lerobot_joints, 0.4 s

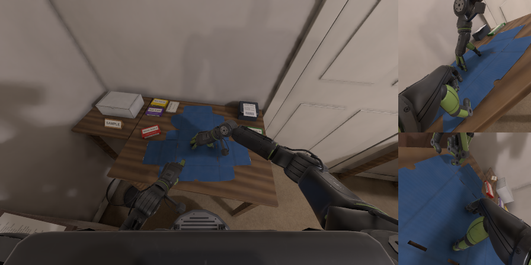R joints 46 24 -67 79 74 -51 -55, 485 -20 775, 19 1 -98, -1 100 1, 93, tips 13 -7 124, 19 101 126, 4 101 125, -12 102 122, -28 99 105. L joints -25 19 -25 126 -9 -35 15, 335 86 795, 38 -14 -92, -85 35 -40, 29, tips 14 -17 107, 16 -78 109, 6 -44 74, -10 -40 66, -22 -39 60. Torso joints 450. Base. Head 0 52. Camera 93 0 1412, 62 0 -79, 0 -100 0
{"right_j1.pos": 46.3, "right_j2.pos": 24.3, "right_j3.pos": -66.8, "right_j4.pos": 78.9, "right_j5.pos": 73.8, "right_j6.pos": -51.2, "right_j7.pos": -54.7, "right_grip.pos": 97, "right_thumb_x.pos": 12.8, "right_thumb_y.pos": -7.4, "right_thumb_z.pos": 124.0, "right_index_x.pos": 18.8, "right_index_y.pos": 100.8, "right_index_z.pos": 125.7, "right_middle_x.pos": 3.5, "right_middle_y.pos": 100.5, "right_middle_z.pos": 125.0, "right_ring_x.pos": -12.4, "right_ring_y.pos": 101.8, "right_ring_z.pos": 121.6, "right_little_x.pos": -27.8, "right_little_y.pos": 99.2, "right_little_z.pos": 105.0, "left_j1.pos": -25.4, "left_j2.pos": 18.5, "left_j3.pos": -24.9, "left_j4.pos": 125.6, "left_j5.pos": -9.5, "left_j6.pos": -35.3, "left_j7.pos": 15.3, "left_grip.pos": 30, "left_thumb_x.pos": 14.2, "left_thumb_y.pos": -17.4, "left_thumb_z.pos": 107.0, "left_index_x.pos": 16.0, "left_index_y.pos": -78.2, "left_index_z.pos": 108.6, "left_middle_x.pos": 6.0, "left_middle_y.pos": -43.6, "left_middle_z.pos": 73.9, "left_ring_x.pos": -9.7, "left_ring_y.pos": -40.2, "left_ring_z.pos": 66.4, "left_little_x.pos": -21.6, "left_little_y.pos": -38.7, "left_little_z.pos": 59.8, "t1.pos": 450.2, "forward.pos": 0.0, "left.pos": 0.0, "turn_left.pos": 0.0, "pan.pos": -0.1, "tilt.pos": 52.1}

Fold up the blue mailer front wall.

{"right_j1.pos": 45.5, "right_j2.pos": 24.0, "right_j3.pos": -67.2, "right_j4.pos": 77.0, "right_j5.pos": 74.4, "right_j6.pos": -50.9, "right_j7.pos": -56.5, "right_grip.pos": 96, "right_thumb_x.pos": 15.4, "right_thumb_y.pos": -6.8, "right_thumb_z.pos": 124.3, "right_index_x.pos": 20.9, "right_index_y.pos": 100.4, "right_index_z.pos": 126.2, "right_middle_x.pos": 3.9, "right_middle_y.pos": 99.8, "right_middle_z.pos": 125.3, "right_ring_x.pos": -12.5, "right_ring_y.pos": 101.6, "right_ring_z.pos": 121.7, "right_little_x.pos": -28.1, "right_little_y.pos": 100.6, "right_little_z.pos": 104.2, "left_j1.pos": -24.0, "left_j2.pos": 18.6, "left_j3.pos": -25.9, "left_j4.pos": 126.1, "left_j5.pos": -8.3, "left_j6.pos": -40.7, "left_j7.pos": 14.7, "left_grip.pos": 32, "left_thumb_x.pos": 15.9, "left_thumb_y.pos": -15.2, "left_thumb_z.pos": 107.2, "left_index_x.pos": 15.9, "left_index_y.pos": -78.4, "left_index_z.pos": 108.6, "left_middle_x.pos": 6.0, "left_middle_y.pos": -43.6, "left_middle_z.pos": 73.8, "left_ring_x.pos": -9.8, "left_ring_y.pos": -40.3, "left_ring_z.pos": 65.6, "left_little_x.pos": -21.4, "left_little_y.pos": -38.8, "left_little_z.pos": 59.9, "t1.pos": 449.7, "forward.pos": -0.2, "left.pos": 0.0, "turn_left.pos": 0.0, "pan.pos": -0.1, "tilt.pos": 52.1}
